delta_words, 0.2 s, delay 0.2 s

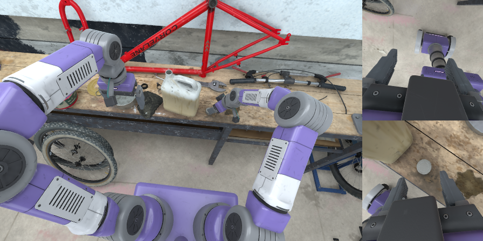R 178 798 521, -28 89 36, 79 0 61, 65. L -183 508 351, 0 100 0, 99 0 -11, 94. Camera 890, 0 87 49, 100 0 0

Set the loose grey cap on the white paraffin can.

R down 5 tipaway 0 L right 0
